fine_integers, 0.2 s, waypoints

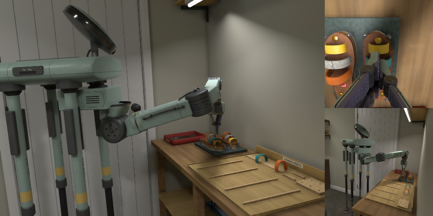R 649 332 919, 1 1 -100, -90 -44 -1, 0. Base. Camera 590 -1091 1259, -15 98 -15, 99 14 -6
64902,33158,91912,-26577,16611,-40,0,0,0,0

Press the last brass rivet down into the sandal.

66931,28626,90379,-26621,16631,-57,0,7,11,1
